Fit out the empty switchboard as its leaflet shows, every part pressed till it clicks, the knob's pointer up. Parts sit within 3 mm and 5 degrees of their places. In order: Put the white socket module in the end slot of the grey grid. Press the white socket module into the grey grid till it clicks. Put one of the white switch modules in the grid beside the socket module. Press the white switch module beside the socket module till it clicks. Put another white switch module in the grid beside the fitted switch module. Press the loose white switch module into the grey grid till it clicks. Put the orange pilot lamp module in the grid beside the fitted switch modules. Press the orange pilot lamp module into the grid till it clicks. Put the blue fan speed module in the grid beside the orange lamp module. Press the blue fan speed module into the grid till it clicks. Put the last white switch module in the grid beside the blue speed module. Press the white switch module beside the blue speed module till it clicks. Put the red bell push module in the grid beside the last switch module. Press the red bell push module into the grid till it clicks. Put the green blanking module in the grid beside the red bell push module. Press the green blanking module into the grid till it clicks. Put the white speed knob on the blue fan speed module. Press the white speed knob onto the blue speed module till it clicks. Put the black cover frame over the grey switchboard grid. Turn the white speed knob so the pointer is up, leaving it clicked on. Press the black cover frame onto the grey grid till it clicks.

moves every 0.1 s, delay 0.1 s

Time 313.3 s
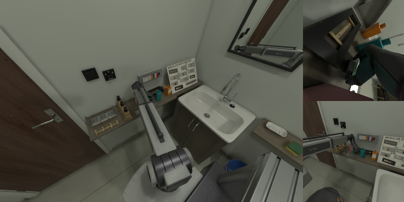C546 R493690430510595470588506547031t515513622i515585623m506534580r492530574l482531566e472636405

R500489500i500496500m500501503r500500502l500501502
R499486500i500496500m500501502r500500502l500501504
R499486501
R500488501i500499500m500500501
R500493500l500500501
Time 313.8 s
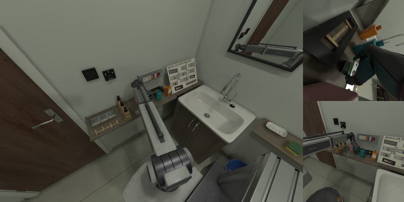C546 R493684430510595470588506547031t515514622i515582623m506536586r491531578l482533569e472631405

R500497500l500500501
hold
R500499501
hold
hold
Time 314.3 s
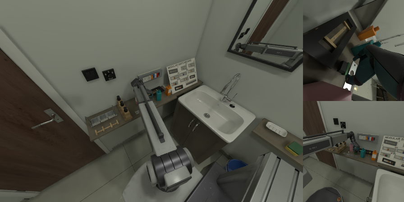C546 R493682430510595470588506547030t514514622i515582623m506536587r491531578l482532570e472629405

R501494505504495500500t501499500i500501500
R503489510509490499500t501498500i500502500
R504491512512483498500
R503496514514477497500
R504499515514473495500
